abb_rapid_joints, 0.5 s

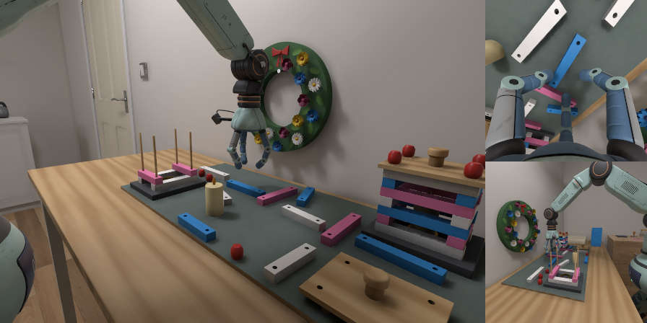R joints 2 38 85 1 49 -4, 552 -19 94, -1 1 -100, 100 2 -1, 47, tips 0 -31 146, 27 16 147, -27 16 146. Torso joints 268. Base. Camera 53 -525 283, 67 70 -25, 73 -69 1
MoveAbsJ [2.1,37.9,85.1,1.1,49.1,-4.1], vmax, fine, tool0;
g_MoveTo 46.6;
Set_thumb [0.0,-31.1,146.1];
Set_index [26.8,16.0,146.5];
Set_middle [-27.4,15.8,146.4];
Set_torso [268.4];
Set_base [0.0,0.0,0.0];

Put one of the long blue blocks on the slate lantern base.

MoveAbsJ [2.1,40.7,85.8,0.8,45.0,-3.8], vmax, fine, tool0;
Set_thumb [0.0,-31.0,146.1];
Set_index [26.9,16.2,146.5];
Set_middle [-26.7,15.7,146.3];
Set_base [-0.1,-0.2,0.0];
